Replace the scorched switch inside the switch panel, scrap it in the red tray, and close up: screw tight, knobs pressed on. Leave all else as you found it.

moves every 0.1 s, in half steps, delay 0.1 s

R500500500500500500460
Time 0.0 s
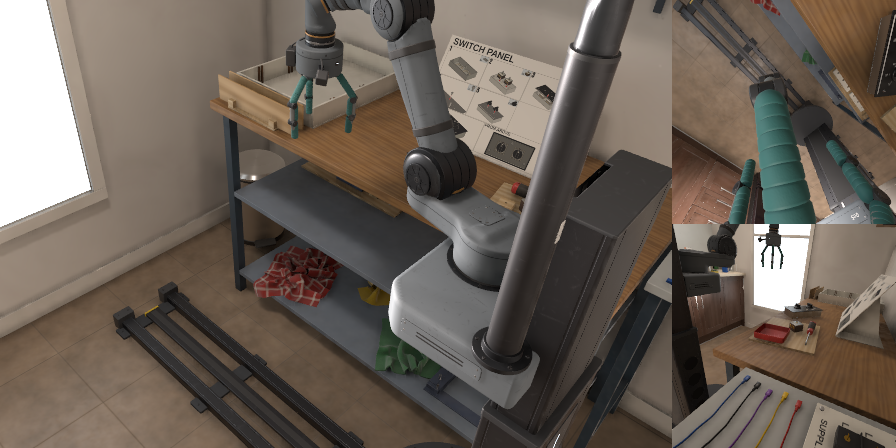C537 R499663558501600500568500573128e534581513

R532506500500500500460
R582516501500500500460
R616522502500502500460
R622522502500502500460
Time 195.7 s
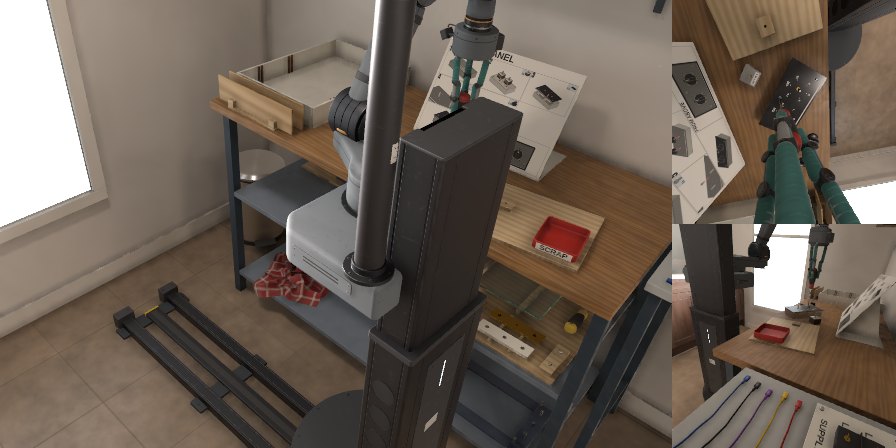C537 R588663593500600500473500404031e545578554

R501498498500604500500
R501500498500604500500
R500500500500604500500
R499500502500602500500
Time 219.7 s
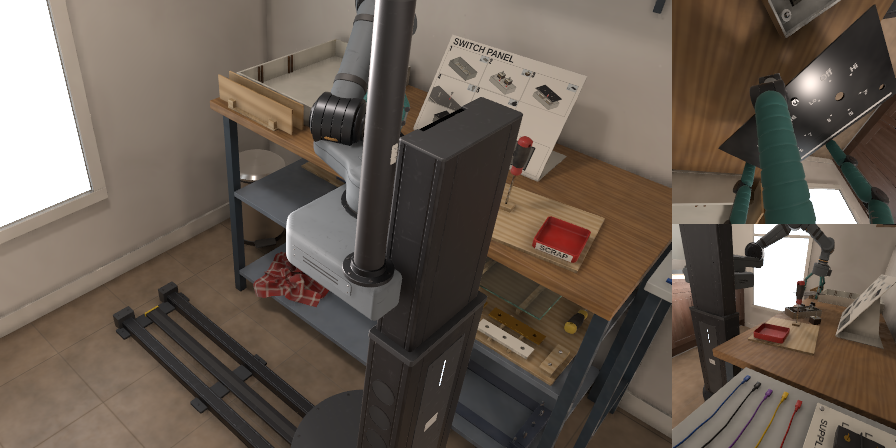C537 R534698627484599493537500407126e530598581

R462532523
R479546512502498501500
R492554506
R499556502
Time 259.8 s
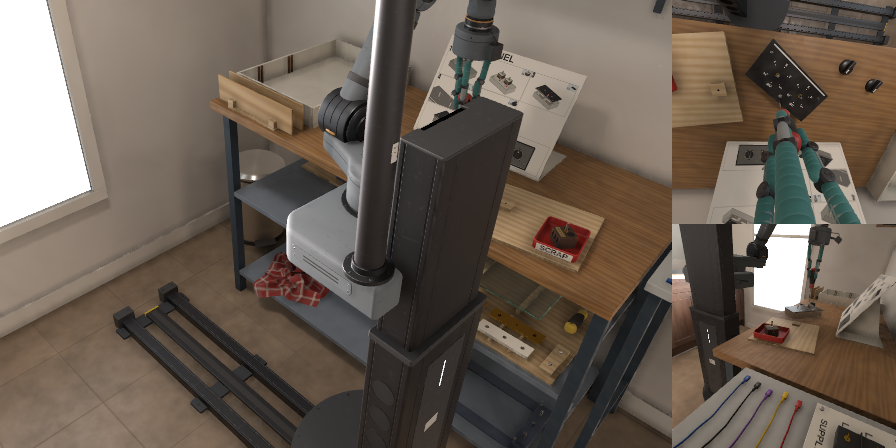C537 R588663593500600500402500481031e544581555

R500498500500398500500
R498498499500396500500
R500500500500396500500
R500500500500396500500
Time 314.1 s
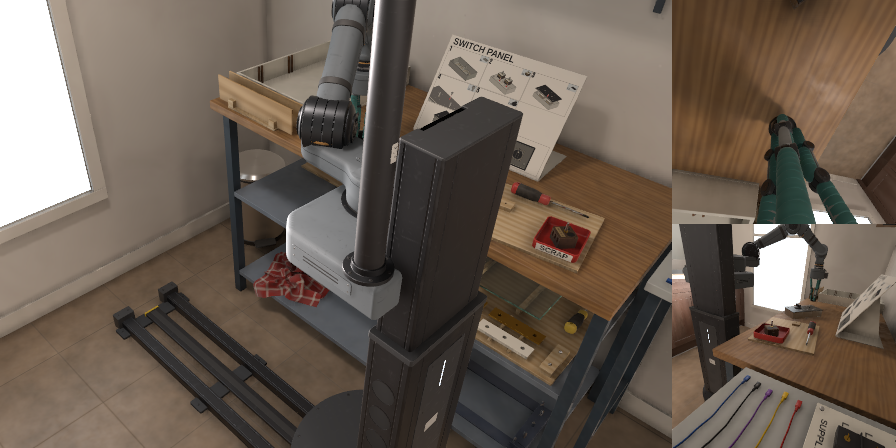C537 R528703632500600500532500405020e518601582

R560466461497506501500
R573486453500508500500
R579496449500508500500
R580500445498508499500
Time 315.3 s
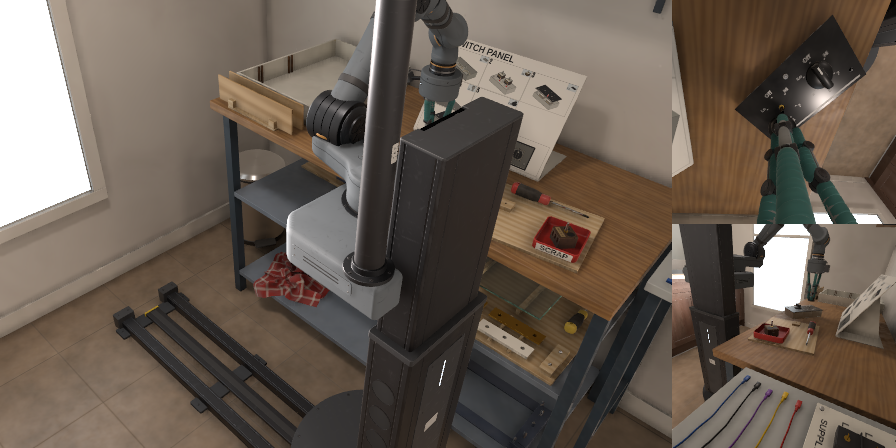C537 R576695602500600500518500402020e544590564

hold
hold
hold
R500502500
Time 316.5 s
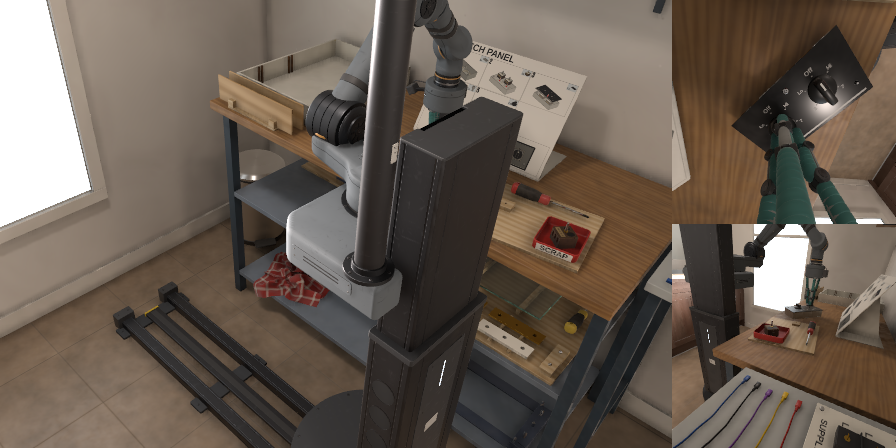C537 R577700600500600500517500402020e545592565

R500508500
R500516500
R500520500
R500520500
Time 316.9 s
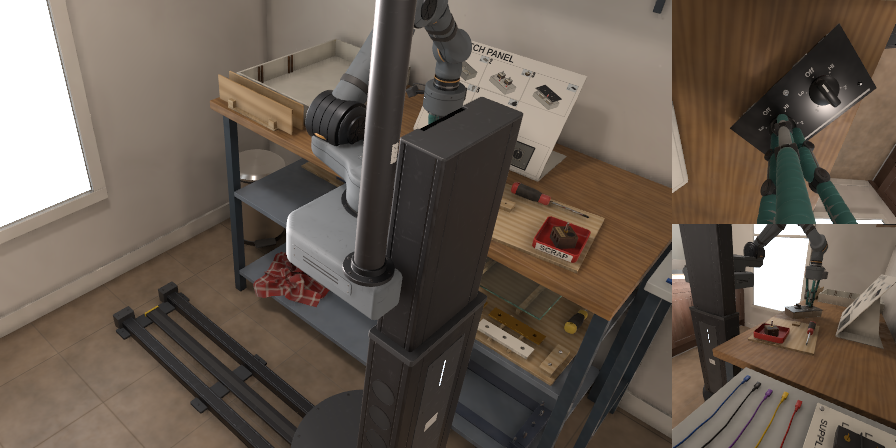C537 R577703600500600500517500402020e545593566

R498512499
hold
hold
R498504499
R498498499
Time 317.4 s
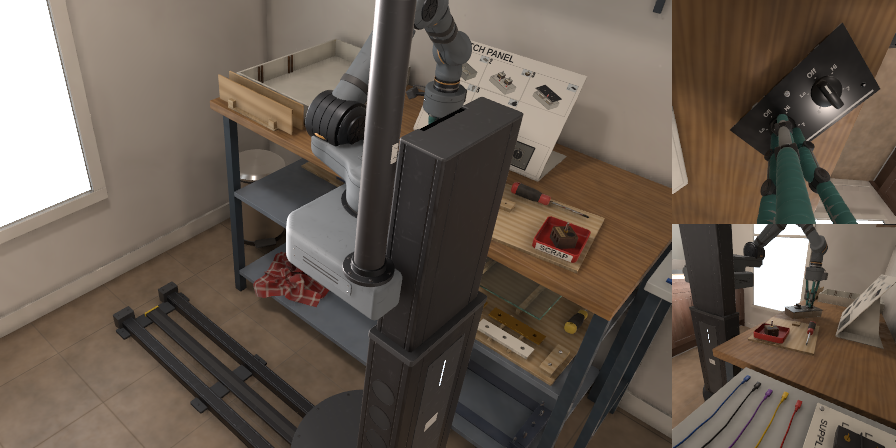C537 R577703601500600501517501402020e546594566

R498496499
hold
hold
R498496499498500499514
hold
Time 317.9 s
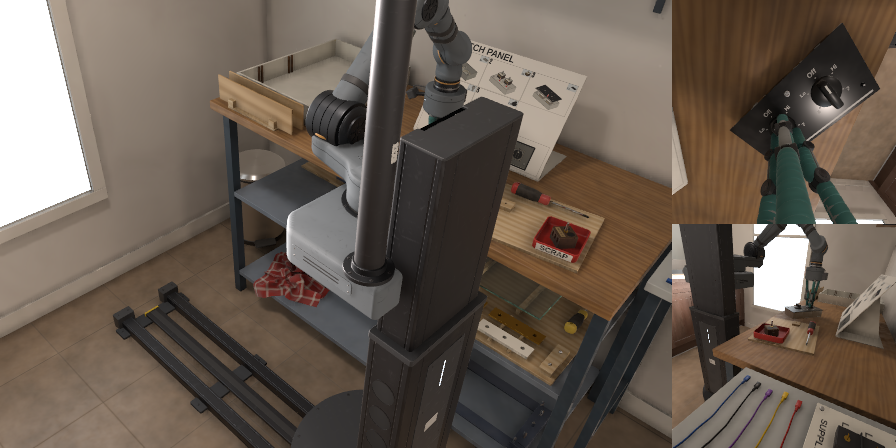C537 R577703601500600500517500402020e546594566

R498496499500500500500
hold
hold
hold
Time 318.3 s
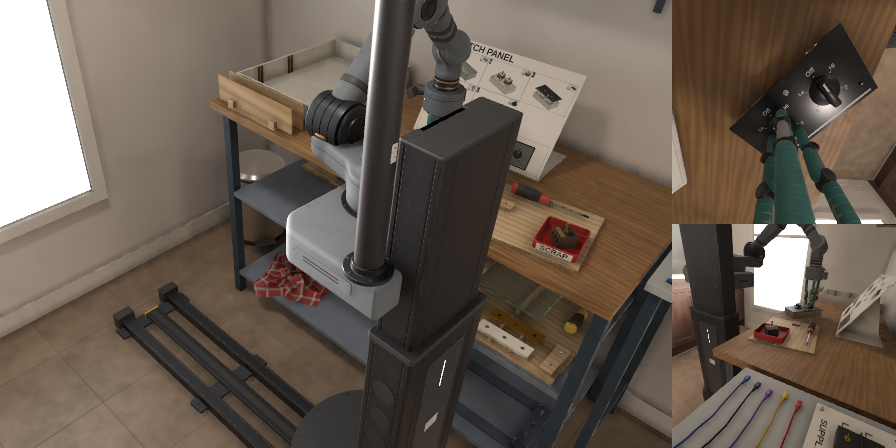C537 R577703600500600500517500402034e546593566

R500480500500500500518
R500446500
R500420500500500500540
R500410500500500500540
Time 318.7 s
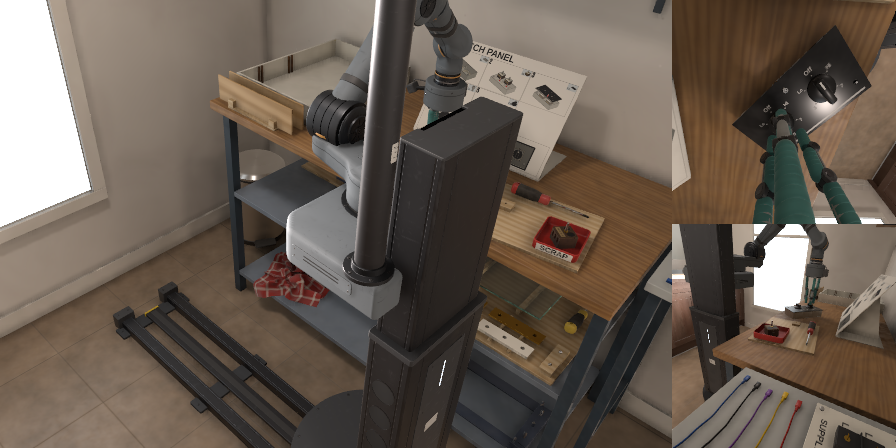C537 R577697601500600500517500402038e544591564

R500408500499500502540
R500410500497500501540
R500430500497500501540
R500468500499500502540
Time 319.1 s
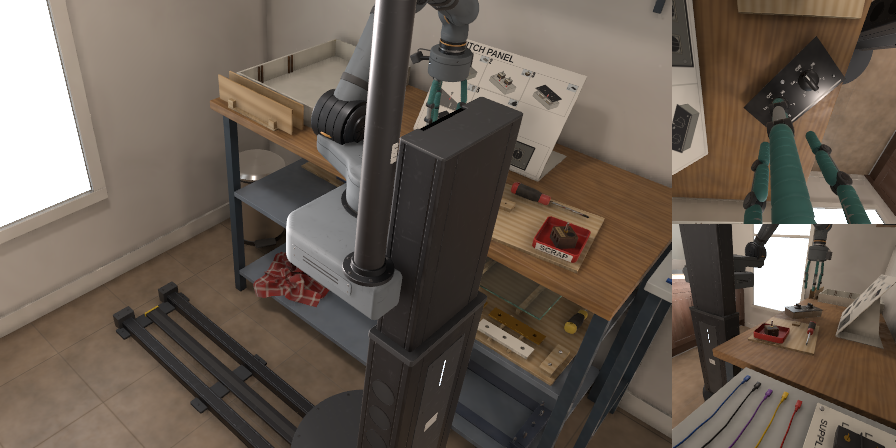C537 R577677600500600500517500402072e540583559

R500494500499500502540
R499502502500500500539
hold
hold
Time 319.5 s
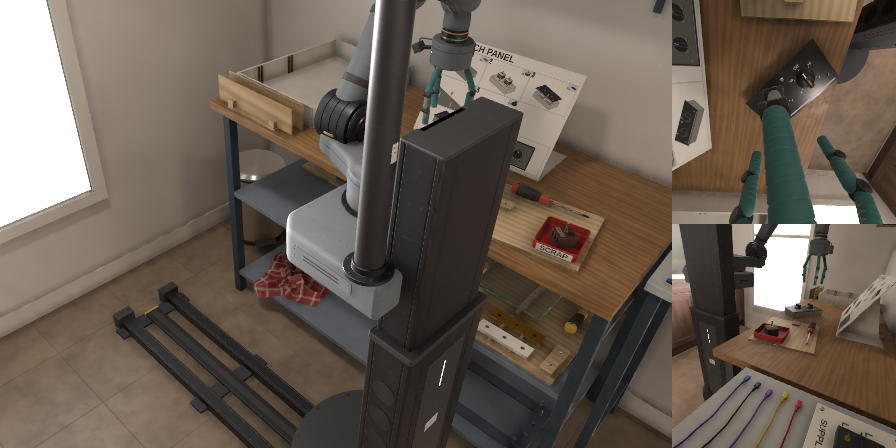C537 R577673601500600500517500402107e540582559

hold
hold
hold
hold
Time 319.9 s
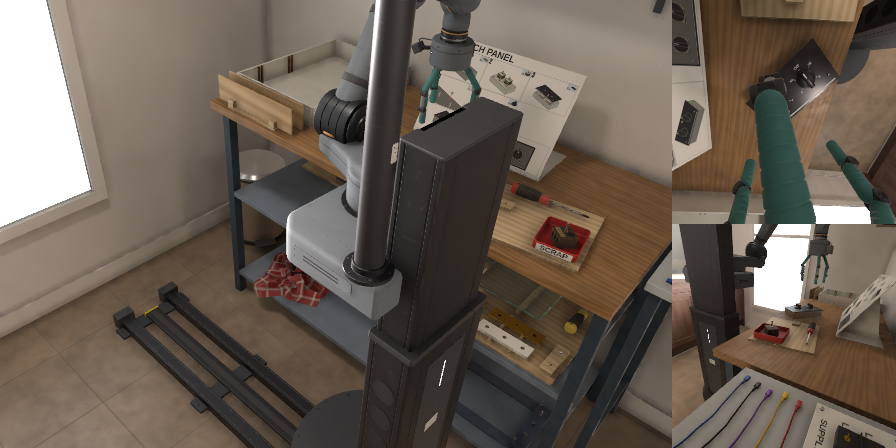C537 R577673601500600500517500402128e540582559

hold
hold
hold
hold
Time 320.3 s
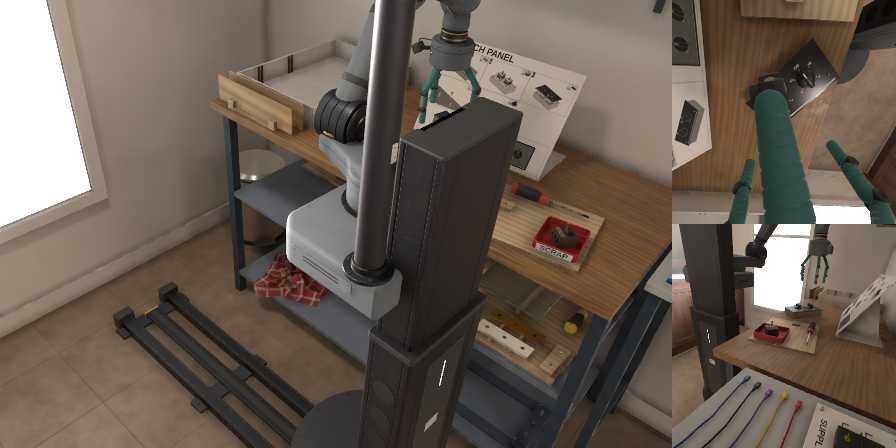C537 R577673601500600500517500402128e540582559

hold
hold
hold
hold
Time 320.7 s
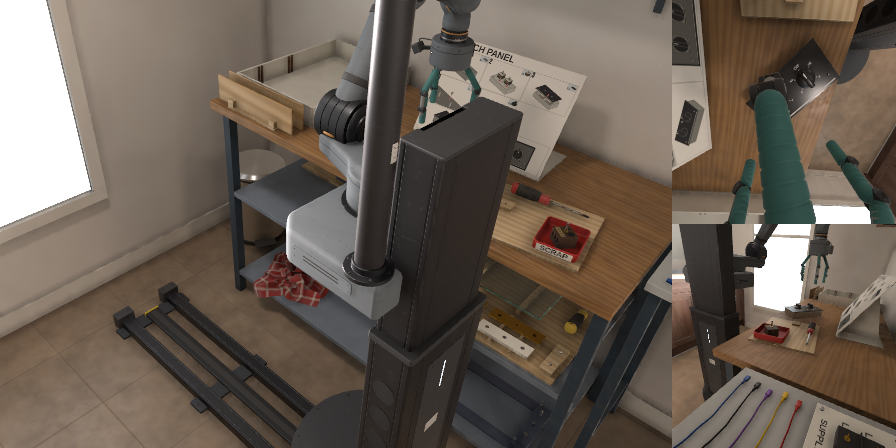C537 R577673601500600500517500402128e540582559

done
